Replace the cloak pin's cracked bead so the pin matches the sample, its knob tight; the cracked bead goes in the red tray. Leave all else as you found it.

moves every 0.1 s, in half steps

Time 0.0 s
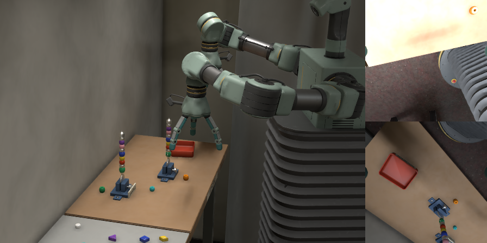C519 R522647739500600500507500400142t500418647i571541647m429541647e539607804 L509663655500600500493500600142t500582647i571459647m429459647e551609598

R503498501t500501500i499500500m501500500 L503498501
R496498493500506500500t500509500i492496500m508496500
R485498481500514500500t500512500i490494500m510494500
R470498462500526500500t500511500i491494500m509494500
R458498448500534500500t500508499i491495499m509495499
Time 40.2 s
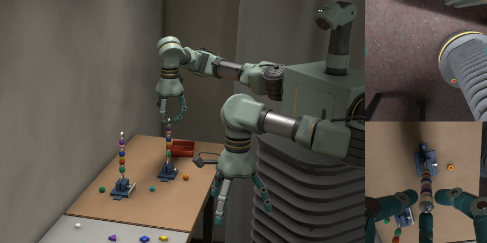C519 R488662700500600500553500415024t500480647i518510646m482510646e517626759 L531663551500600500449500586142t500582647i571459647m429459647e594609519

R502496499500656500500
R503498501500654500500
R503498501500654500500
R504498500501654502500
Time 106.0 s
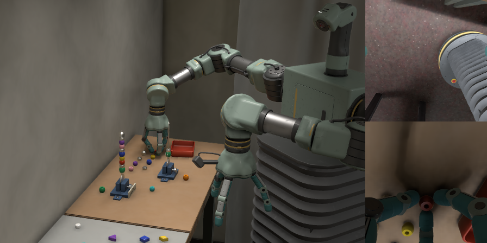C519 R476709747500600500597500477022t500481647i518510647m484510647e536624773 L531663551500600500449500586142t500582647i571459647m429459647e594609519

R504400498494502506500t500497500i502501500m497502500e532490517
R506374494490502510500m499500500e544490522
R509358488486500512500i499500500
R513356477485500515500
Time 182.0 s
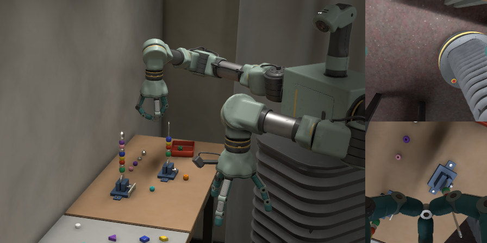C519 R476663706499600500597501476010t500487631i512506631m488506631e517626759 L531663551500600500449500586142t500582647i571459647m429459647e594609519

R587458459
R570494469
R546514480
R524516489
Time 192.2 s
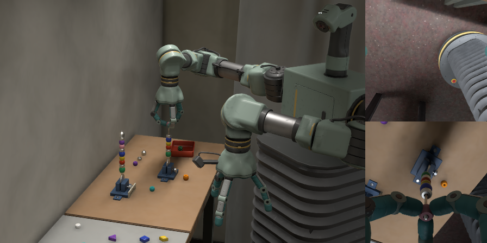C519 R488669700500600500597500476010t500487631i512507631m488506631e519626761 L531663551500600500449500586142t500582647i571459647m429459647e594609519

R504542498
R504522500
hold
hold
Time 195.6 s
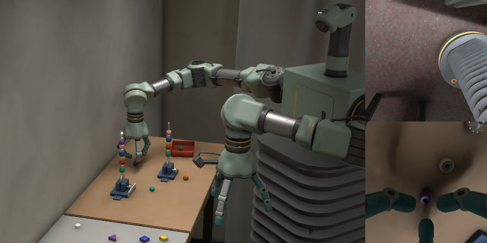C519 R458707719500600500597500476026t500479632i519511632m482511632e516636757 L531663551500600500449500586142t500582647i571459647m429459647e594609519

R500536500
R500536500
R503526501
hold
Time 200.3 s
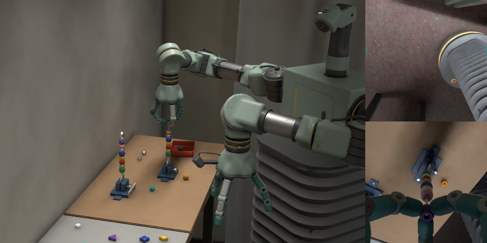C519 R488668699500600500597500476010t500487630i512506631m488506631e518627760 L531663551500600500449500586142t500582647i571459647m429459647e594609519

R504532500
hold
hold
hold
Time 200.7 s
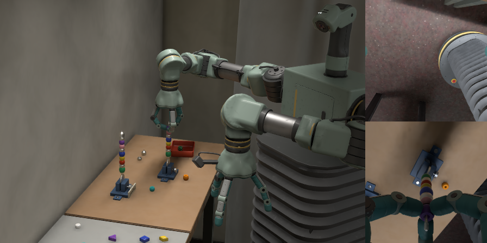C519 R488672699500600500597500476010t500487630i512506631m488506631e519628761 L531663551500600500449500586142t500582647i571459647m429459647e594609519

hold
R502498499500498500500t500507496i488495492m512495491
R502498499500496500500t500502499i496498498m505498498
Rt500499500i501500500m499500500
R502494499t500498500i501501500m498501500
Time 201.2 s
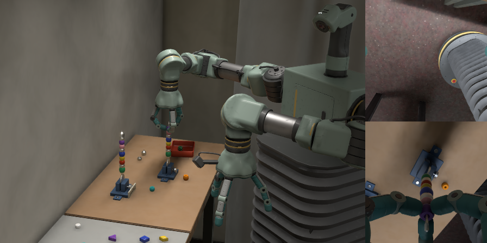C519 R488672699500600500597500477012t500487631i513507631m488507631e519628761 L531663551500600500449500586142t500582647i571459647m429459647e594609519

R504478500500502500500t500497499i502501499m497501499
R503456501t500496499i503502499m497502499
R496424509t500495500i504503500m496503500e488482491 Le496500502
R485404519t500496501i503502501m497503501
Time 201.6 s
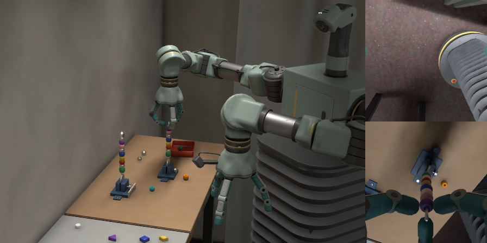C519 R488667700500600500597500476020t500482630i516509631m484509631e518627760 L531663551500600500449500586142t500582647i571459647m429459647e594609519

R462418548t500497502i502502502
R438452575m499501501
R423498592
R418534600m499500501
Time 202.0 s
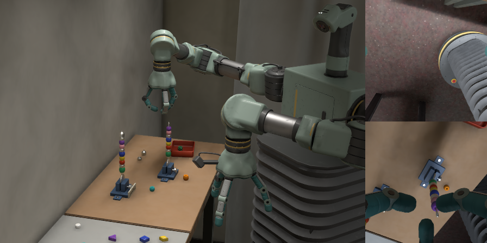C519 R480658709500600500597499476026t500479632i518511632m482511632e519624761 L531663551500600500449500586142t500582647i571459647m429459647e594609519

R423564592501500502500
R430586584
R439602572
R449614562
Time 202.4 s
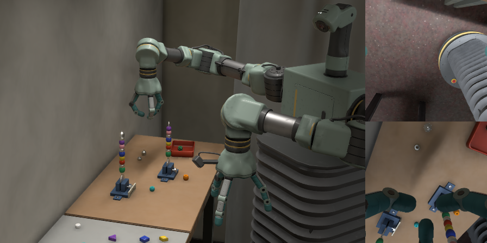C519 R468670723501600500597499476026t500479632i518511633m482510633e523625764 L531663551500600500449500586142t500582647i571459647m429459647e594609519

R459624550
R467630541
R479634528
R487632518
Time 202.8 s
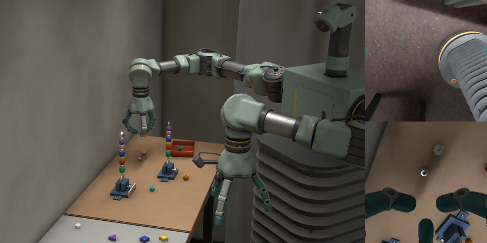C519 R461690730501600500597499476026t500479632i518511633m482510633e523628764 L531663551500600500449500586142t500582647i571459647m429459647e594609519

R496614509
R499588503
R502552499
hold
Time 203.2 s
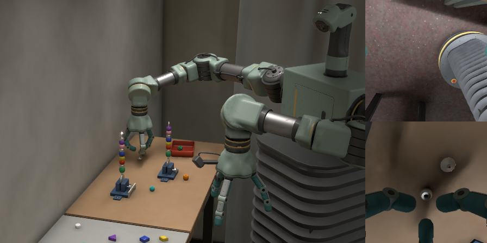C519 R460706731500600500597500476026t500479632i518511633m482510633e522631763 L531663551500600500449500586142t500582647i571459647m429459647e594609519

hold
hold
hold
R503510501
R503524501
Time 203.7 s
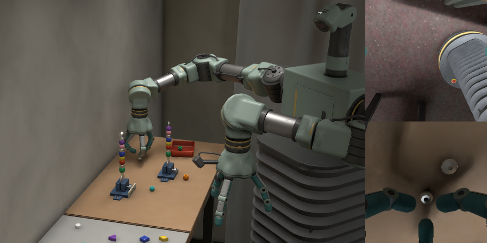C519 R460707731500600500597500476026t500479632i518511633m482510633e522631763 L531663551500600500449500586142t500582647i571459647m429459647e594609519

R503536501
R502536499
R502526499
hold
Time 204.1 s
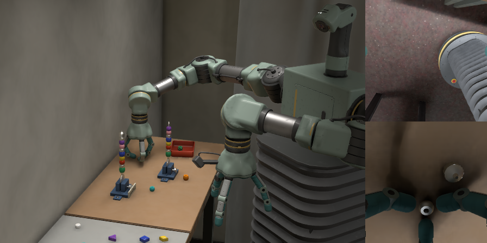C519 R460713731500600500597500476026t500479632i518511633m482510633e521633762 L531663551500600500449500586142t500582647i571459647m429459647e594609519

hold
hold
hold
Rt500505500i496498500m504498500
hold
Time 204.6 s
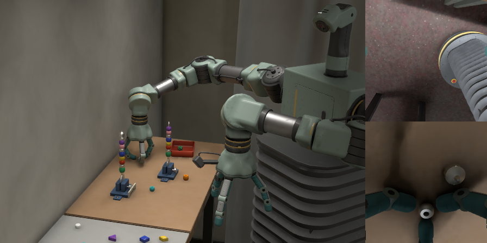C519 R460714731500600500597500476025t500480632i518510633m482510633e521633762 L531663551500600500449500586142t500582647i571459647m429459647e594609519

Ri496497500m504498500
Rt500504500i496497500m504498500
Ri496497500m504498500
Rt500504500i496498500m504498500
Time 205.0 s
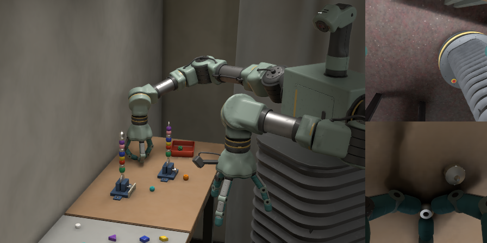C519 R460714731500600500597500476014t500485633i513507633m487508633e521633762 L531663551500600500449500586142t500582647i571459647m429459647e594609519

Rt500501499i497499498m503498498
Rt500506496i491495493m509495493
Rt500510492i485491487m515491487
Rt500512491i484491486m516491486
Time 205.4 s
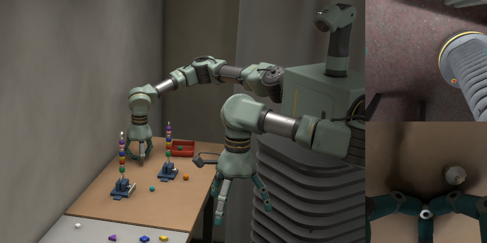C519 R460714731500600500597500476010t500487631i512506631m488506631e521633762 L531663551500600500449500586142t500582647i571459647m429459647e594609519

R504486498t500510492i484492488m516492488
R504470498t500510493
R503440501500498500500
R503408501500494500500
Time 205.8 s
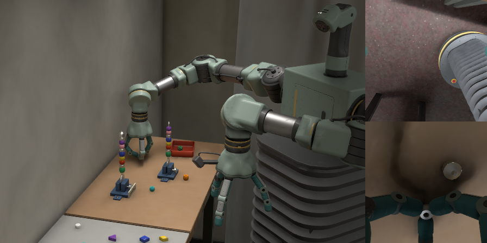C519 R460710731500600500597500477010t500487631i512506631m488506631e521632763 L531663551500600500449500586142t500582647i571459647m429459647e594609519

R505382497500488500500
R510366493500478500500
R516362484500470500500
R523362476500464500500
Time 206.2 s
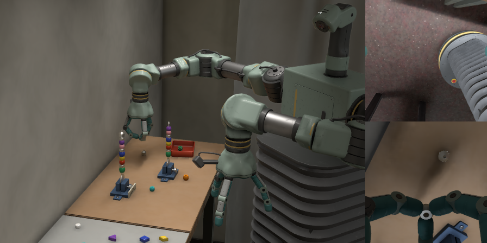C519 R461690730500600500599500488010t500487631i512506631m488506631e523628765 L531663551500600500449500586142t500582647i571459647m429459647e594609519

R534366466500464500500
R541370455500462500500
R552378445500462500500
R559386436500462500500
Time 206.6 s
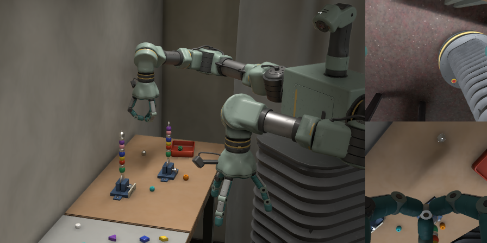C519 R466672724499600500600501506010t500487631i512506631m488506631e523625765 L531663551500600500449500586142t500582647i571459647m429459647e594609519

R569402426500464500500
R578420417500464500500
R585442408501464497500
R589466404501464497500e466494471 Le498502501
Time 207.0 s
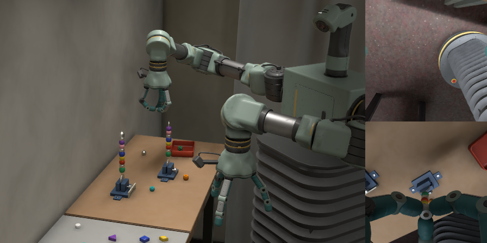C519 R479658710499600500596501528010t500487631i512506631m488506631e520624762 L531663551500600500449500586142t500582647i571459647m429459647e594609519

R578492414501466497500
R560516435500470500500
R538524461500478500500
R522520481499486498500
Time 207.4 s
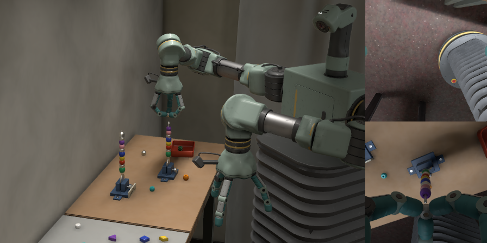C519 R488660700499600501591500543010t500487631i512506631m488506631e517624759 L531663551500600500449500586142t500582647i571459647m429459647e594609519

R510508493
hold
hold
hold
R502506499
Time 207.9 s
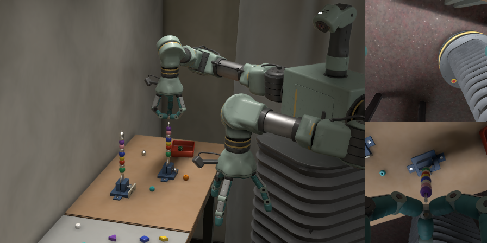C519 R488661700500600500590500544010t500487631i512506631m488506631e517625759 L531663551500600500449500586142t500582647i571459647m429459647e594609519

R502514499
R500520500
R503522501
R503526501
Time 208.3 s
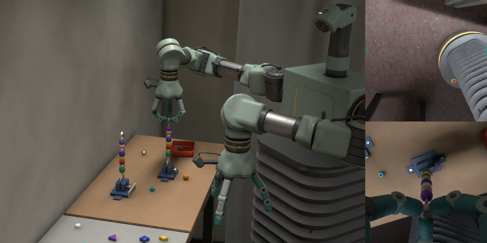C519 R488664700500600500590500544010t500487631i512506631m488506631e518625760 L531663551500600500449500586142t500582647i571459647m429459647e594609519

R503528501
R502522499
R502512499
hold
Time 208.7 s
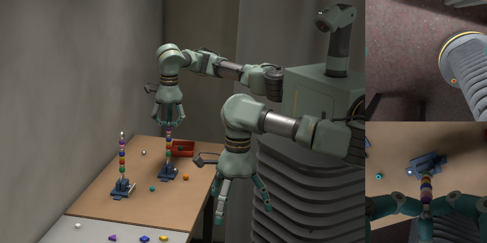C519 R488668700500600500590500544010t500487631i512506631m488506631e518626760 L531663551500600500449500586142t500582647i571459647m429459647e594609519

hold
hold
Rt500507496i488494491m513495491
R502498499501498502500t500502499i495498498m505498498
Rt500499500i501500500m499500500
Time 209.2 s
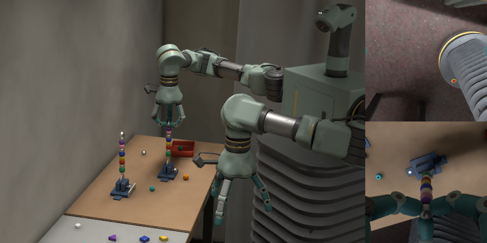C519 R488668700500600500590500544010t500487631i512506631m488507631e518626761 L531663551500600500449500586142t500582647i571459647m429459647e594609519

R503494501t500498500i502501500m498501500
R504478500498502501500t500497499i502501499m498501499
R504458500498500501500t500496499i503502499m497502499
R501440506500488500500t500495500i505503500m496502500
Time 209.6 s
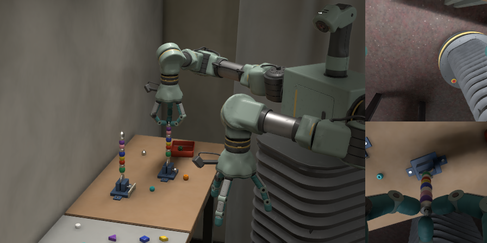C519 R488666700500600500590500544017t500484631i514508631m485508631e518626761 L531663551500600500449500586142t500582647i571459647m429459647e594609519

R493434517500472500500t500496501i504503501m496502501
R483446539500460500500t500497502
R471464559500454500500m499501501
R461484576500450500500
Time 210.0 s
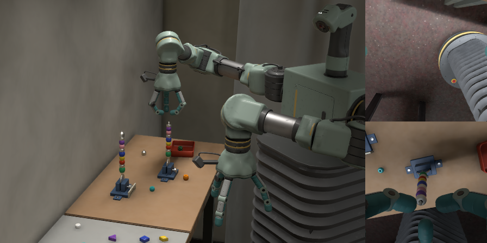C519 R486658703499600500582501557025t500479632i518510632m482510632e519624761 L531663551500600500449500586142t500582647i571459647m429459647e594609519

R457496585500448500500
R456508586500448500500
R456518583501448502500
R458530578503448501500
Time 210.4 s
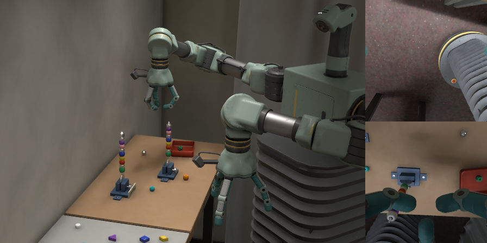C519 R478658717500600499562501579026t500479633i518510632m482510632e524623765 L531663551500600500449500586142t500582647i571459647m429459647e594609519

R460540574503448501500
R464550572501450502500
R467556568501450502500
R468562563501450502500
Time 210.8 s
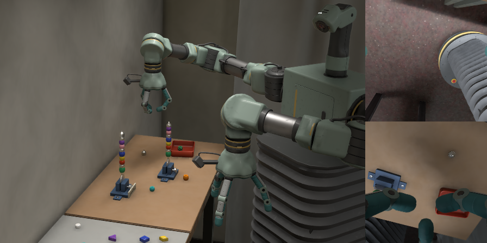C519 R472666729500600500538500593026t500479633i518510632m482510632e528624768 L531663551500600500449500586142t500582647i571459647m429459647e594609519

R471566559500448500500
R473570551500448500500
R476574547500450500500
R481576540501450502500
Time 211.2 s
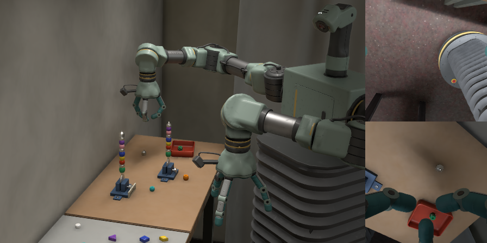C519 R467677738501600500511500599026t500479633i518510632m482510632e530624769 L531663551500600500449500586142t500582647i571459647m429459647e594609519

R484580534501450502500
R488582527499450503500
R491586521499450503500
R494590515501450502500
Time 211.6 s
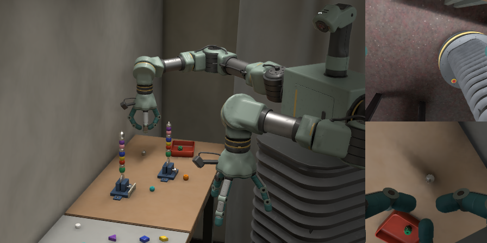C519 R464688742500600500487500599026t500479633i518510632m482510632e530625769 L531663551500600500449500586142t500582647i571459647m429459647e594609519

R497590511501450502500
R498584505500462500500
R501570502
R502546499
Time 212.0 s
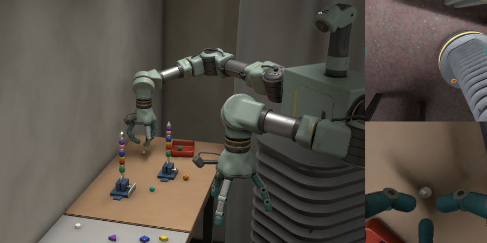C519 R463704744500600500462500592026t500479633i518510632m482510632e528627768 L531663551500600500449500586142t500582647i571459647m429459647e594609519

R504524500
hold
hold
hold
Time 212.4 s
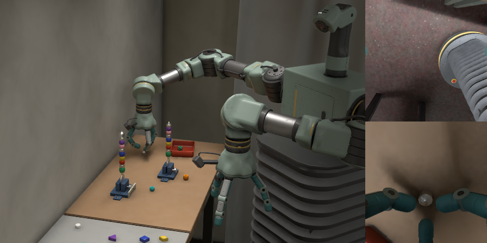C519 R463707744500600500461500592026t500479633i518510632m482510632e527628767 L531663551500600500449500586142t500582647i571459647m429459647e594609519

R502510499
R504522498
R503534496
R504534498
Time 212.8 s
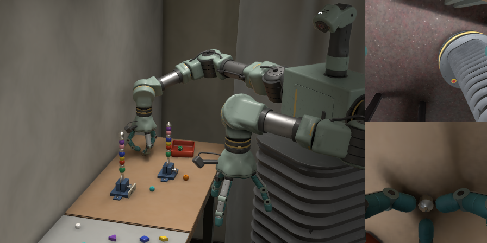C519 R464711744500600500461500592026t500479633i518510632m482510632e527628767 L531663551500600500449500586142t500582647i571459647m429459647e594609519

R502526499
R502512499501498502500
hold
hold
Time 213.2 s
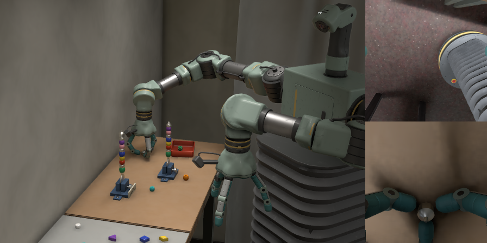C519 R463714744500600500460500592026t500479633i518510632m482510632e526629766 L531663551500600500449500586142t500582647i571459647m429459647e594609519

R504496500500500500500
hold
Rt500506500i496498501m504498500
hold
Ri496498500m504498500
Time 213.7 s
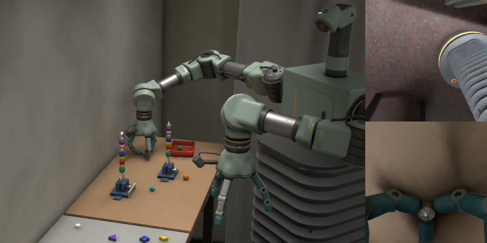C519 R464714744500600500460500592018t500484633i515509633m485509633e526629766 L531663551500600500449500586142t500582647i571459647m429459647e594609519

Rt500504500i495497500m504498500
Rt500504500i495497500m504498500
Rt500499500i500499500m502499500
R502498499t500503497i494496495m506496495
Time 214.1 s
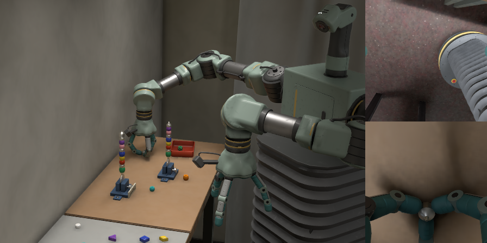C519 R464714744500600500461500592015t500485633i514508634m486508633e526629766 L531663551500600500449500586142t500582647i571459647m429459647e594609519

Rt500509493i487492489m513493489
Rt500513490i483490485m517491485
Ri484491487m515492488
R502484499t500511492i485491488m515492489
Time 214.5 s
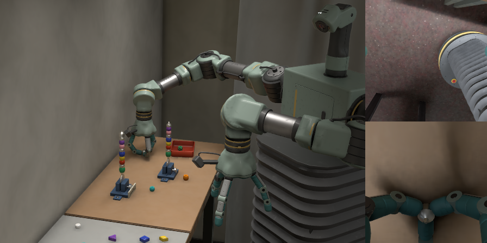C519 R464714744500600500461500592011t500487631i512507631m488507631e526629766 L531663551500600500449500586142t500582647i571459647m429459647e594609519

R503466501t500511493i485491489
R503434501500496500500
R504402500500490500500
R506378494500478500500
